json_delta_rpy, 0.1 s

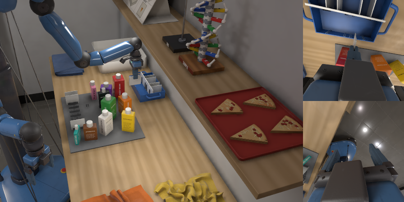R 439 -299 152, 0 0 -100, 0 -100 0, 94. L 405 561 141, 0 -1 -100, 72 -70 1, 2. Base. Camera 1168 -848 1133, -33 73 -59, 90 44 4

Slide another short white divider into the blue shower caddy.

{"left": {"position": {"x": 0.1, "y": 14.2, "z": 0.1}, "grip": 0.00}}
